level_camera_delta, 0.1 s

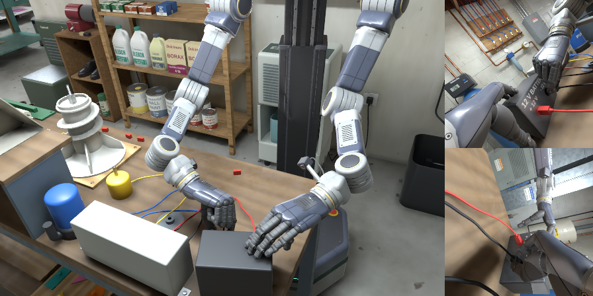R -45 621 535, 8 81 -58, 96 -22 -17, 1, tips 17 35 124, 17 58 125, 6 45 63, -10 43 56, -22 42 51. L 57 594 481, -49 82 -29, 71 57 42, 96, tips 15 12 123, 21 -106 124, 4 -108 125, -12 -107 121, -28 -104 102. Base. Camera 675, -4 57 82, 100 7 0

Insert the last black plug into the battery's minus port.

R494501490499502504499t503536481i507465480r500499500l501499500 L500513501503500496493t500500500i500498499m500514502r500500500
